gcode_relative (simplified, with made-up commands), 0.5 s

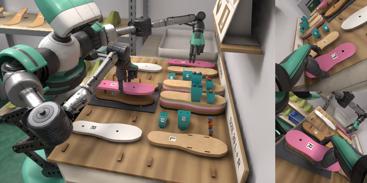R 377 51 91, 1 0 -100, -20 98 0, 69, tips 16 4 125, 24 86 125, 7 90 125, -10 43 56, -22 42 51. L 548 551 64, -1 0 -100, -22 97 0, 85, tips 15 3 124, 24 -97 125, 7 -97 125, -10 -40 66, -21 -39 59. Base. Camera 790 -722 581, -36 78 -51, 91 42 0

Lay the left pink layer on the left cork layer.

T1 G91 G1 X-0.5 Y2.2 Z-10.0 A-0.5 B-0.7 C0.3 S54.3
T2 G91 G1 X-0.3 Y-1.8 Z-12.5 A0.7 B-0.2 C-0.5 S85.6
